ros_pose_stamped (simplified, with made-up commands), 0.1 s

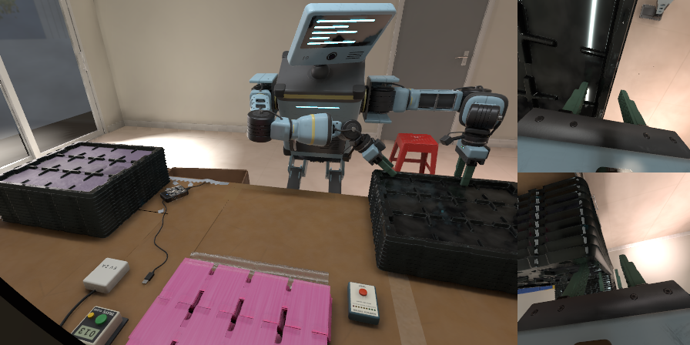R 342 281 119, 1 77 -64, -100 1 -1, 56. L 357 498 114, 0 0 -100, -100 4 0, 55. Camera 1316 62 560, -86 -24 -45, -25 97 -3
right_pose: {position: {x: 0.3422, y: 0.2808, z: 0.1185}, orientation: {x: -0.638, y: 0.644, z: 0.295, w: 0.303}}
right_gripper: {position: 0.0556}
left_pose: {position: {x: 0.3571, y: 0.4985, z: 0.1142}, orientation: {x: 0.693, y: -0.721, z: -0.002, w: 0.000}}
left_gripper: {position: 0.0555}

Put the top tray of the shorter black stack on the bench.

right_pose: {position: {x: 0.3420, y: 0.2812, z: 0.1145}, orientation: {x: -0.638, y: 0.644, z: 0.295, w: 0.303}}
left_pose: {position: {x: 0.3570, y: 0.4985, z: 0.1090}, orientation: {x: 0.693, y: -0.721, z: -0.002, w: 0.000}}
